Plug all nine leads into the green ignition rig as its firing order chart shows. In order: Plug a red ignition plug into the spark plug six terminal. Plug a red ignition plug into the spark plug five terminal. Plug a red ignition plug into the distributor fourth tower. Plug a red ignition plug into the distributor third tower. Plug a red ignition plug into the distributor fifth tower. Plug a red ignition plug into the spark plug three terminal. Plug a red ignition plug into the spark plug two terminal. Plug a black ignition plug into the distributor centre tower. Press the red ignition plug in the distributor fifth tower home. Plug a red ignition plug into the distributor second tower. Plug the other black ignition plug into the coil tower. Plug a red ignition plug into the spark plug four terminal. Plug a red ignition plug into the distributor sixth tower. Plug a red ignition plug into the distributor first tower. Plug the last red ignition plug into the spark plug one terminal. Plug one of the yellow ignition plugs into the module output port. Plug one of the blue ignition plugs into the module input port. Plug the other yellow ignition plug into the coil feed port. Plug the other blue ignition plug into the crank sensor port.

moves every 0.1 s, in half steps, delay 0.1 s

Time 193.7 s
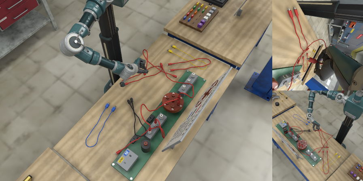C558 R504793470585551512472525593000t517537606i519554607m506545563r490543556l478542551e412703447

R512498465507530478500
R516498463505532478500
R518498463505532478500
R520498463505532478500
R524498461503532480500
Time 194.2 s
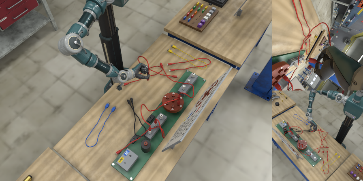C558 R509792459593533488505521598000t517537606i519554607m506545563r490543556l478542551e411705448

R528498457501534480500
R532498454501534480500
R538500452501534480500
R544502450501532480500
R551506446503532482500
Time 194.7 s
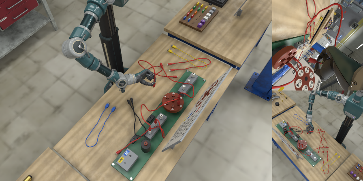C558 R517792446591519462535517592000t517537606i519554607m506545563r490543556l478542551e414710447

R557512441503532484500e538550498
R565520439505530486500e550558500
R571524441507526488500e556564503
R568530449510518492500e558560505
R560530459510510496500e560548505
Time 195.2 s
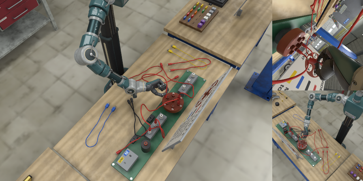C558 R535798427579511440560505580000t517537606i519554607m506545563r490543556l478542551e428728448

R545526472508504498500
R529522485506502498500
R516516493
R508510498
R504504500
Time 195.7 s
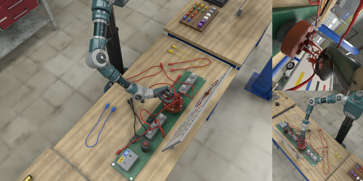C558 R542804422578512439562500579000t517537606i519554607m506545563r490543556l478542551e437734449

R502502504
hold
hold
R498498502
hold
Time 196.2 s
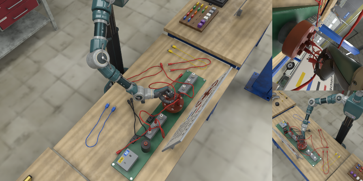C558 R543805422578512439562500579000t517537606i519554607m506545563r490543556l478542551e438735449

hold
hold
hold
hold
hold
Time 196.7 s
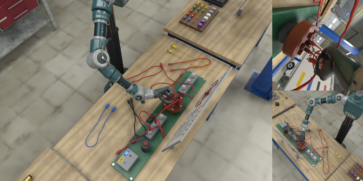C558 R543805422578512439562500579000t517537606i519554607m506545563r490543556l478542551e438735449

hold
hold
hold
hold
hold
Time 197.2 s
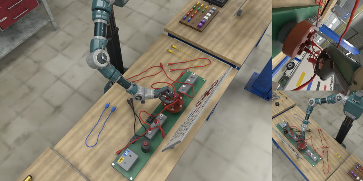C558 R543805422578512439562500579000t517537606i519554607m506545563r490543556l478542551e438735449

hold
hold
hold
hold
hold
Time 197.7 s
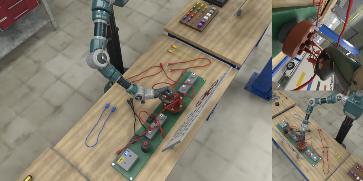C558 R543805422578512439562500579000t517537606i519554607m506545563r490543556l478542551e438735449

hold
hold
R500504504510502498500
R500512502520502497500
R500516502524502497500
R500514502522504497500
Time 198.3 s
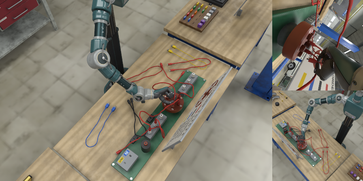C558 R543807421578517439562492578000t517537606i519554607m506545563r490543556l478542551e439736450

R500514504514502499500
R498514502
R498512502
R498508504
R498506502500502500500
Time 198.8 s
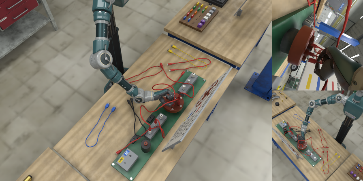C558 R543811421577522440563485576000t517537606i519554607m506545563r490543556l478542551e441738451

R498506502502502498500
R496508502
R496510502502500498500
R496516502504500498500
R496520502504500498500
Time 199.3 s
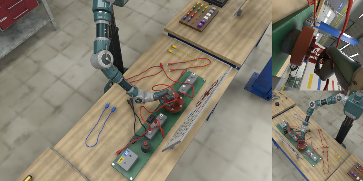C558 R543812421577521440563482575000t517537606i519554607m506545563r490543556l478542551e443741452

R494522502
R494524504502500500500
R496520504502500500500
hold
hold
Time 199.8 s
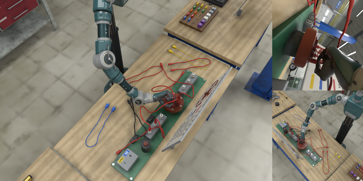C558 R542814421578520441563479575000t516538606i519555607m506545563r490543556l478542551e445743453

hold
hold
R494516504498500502500
R492516504494500500500
hold
R492516504
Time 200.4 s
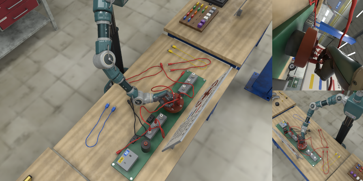C558 R542814421578518440563480575000t515538606i519555607m506545563r490543556l478542551e445743454

hold
hold
R494508504500500506500
R496502506500500508500
R498498506498500506500
R498494506498500504500
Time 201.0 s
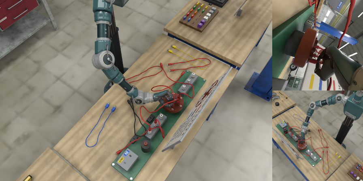C558 R542814421577521440563481575000t516538606i519554607m506545563r490543556l478542551e443742453

hold
hold
Rt504517489i504483489
R498498504t503512493i502489493m500500502r500499502l500499501
Rt502500498i500502498m500500505r500498506l501498505
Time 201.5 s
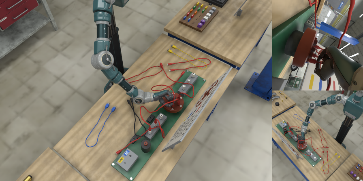C558 R542814422577521440564483575000t516538606i519554607m506545563r490543556l478542551e442741452

R496498504t501492500i498511500m500500508
R492496504t501490501i497512500r500499505l501499506
R488490507t501490503i498510501m500500506r500500503
R482482511t500496501i499503501m500500502r500500504l500499503e484480491
R475478515m500499503r500500505l500500502
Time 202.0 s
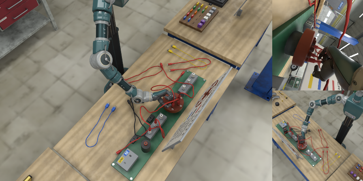C558 R540812423577522440563483575014t517527607i517567608m506544573r490540564l479539559e440739451

R465482514508498504500i500499500r500500505l500500501
R455488514520498507500
R447492521528498509500r500500499
R439496529533498510500
R438496537533498512500
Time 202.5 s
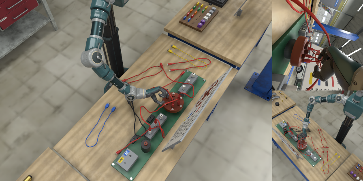C558 R527810427576538447564473572013t517527607i517567608m506543574r490540567l479539560e429729448

R440494541533496512500
R442496543533496512500
R444498545533496514500
R448498549533496514500
R450498552533496514500
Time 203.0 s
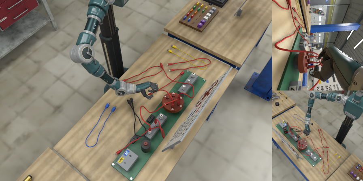C558 R512810439571561464566460563013t517528607i517567608m506543574r490540566l479539560e419719447

R453500556531496517500
R455500560531496517500
R459498564531496517500
R461500566531496517500
R467500568531496519500
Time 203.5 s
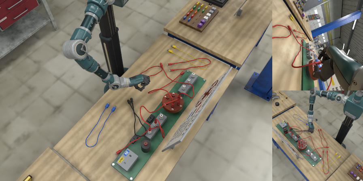C558 R499811456561578487571454553013t517528607i517567608m506543574r490540566l479539560e414712448

R471500569531496519500
R479500569529498519500
R487500571529498521500
R495500572529498523500
R503500572527498525500
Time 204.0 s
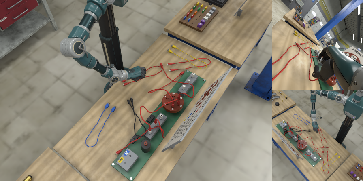C558 R494811474547588509578454543013t517528607i517567608m506543574r490540566l479539560e412710448

R511500574525500525500e518506493
R518500575523502525500
R526500575521504527500
R534502574519506529500
R545500570517508529500
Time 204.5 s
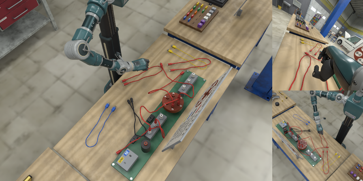C558 R498811494525592529588466532013t517528607i517567608m506543574r490540566l479539560e417713447

R553502568515508529500
R559510563512510531500
R565522557506510532500
R568540547501510528500
R570556533497510526500
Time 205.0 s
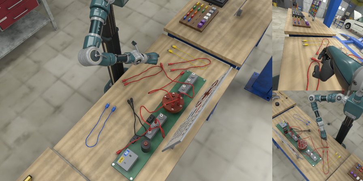C558 R515817511499592539598493521013t517528607i517567608m506543574r490540566l479539560e433731448

R559562519493506520500
R547558510493504514500
R528548505494502508500
R516536503496500504500
R506524502498500502500
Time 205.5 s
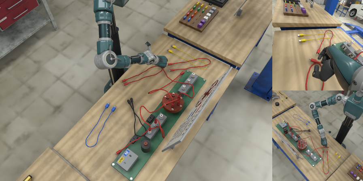C558 R525831514488593535598507518013t517528607i517567608m506543574r490540566l479539560e448743453

R502514502
R500508502
hold
hold
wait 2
R520516507496502500500
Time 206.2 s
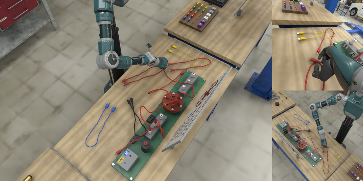C558 R526833514487593535598507517013t517528607i517567608m506543574r490540566l479539560e449744454

R537534510492502498500
R528538509494502498500
R510534504
R498526502
R498518502
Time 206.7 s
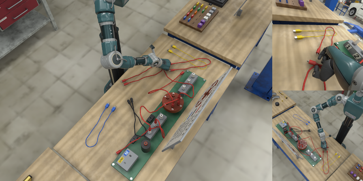C558 R531841515488594532598507516013t517528607i517567608m506544574r490540566l479539560e453749458

R500510502
R500506502
hold
hold
hold
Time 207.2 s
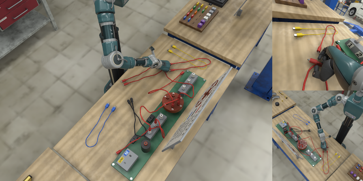C558 R531844515488594532599507516013t517528607i517567608m506543574r490540566l479539560e454751459

R500500500t501505500i501495500
hold
R500500500i500495500
Ri501495500
Ri501495500
Rt500502500i501495500
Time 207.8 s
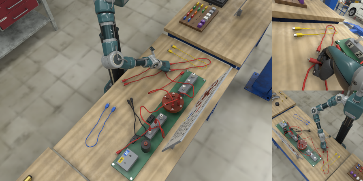C558 R531844514488594532599507516004t518532607i519559608m506544574r490540566l479539560e454750459

Rt499503500i500495500
Rt499504500i499499500
Rt500504499i500501499
Rt500503498i501496498
Rt501510494i502488494m500500497r500500497l500500498
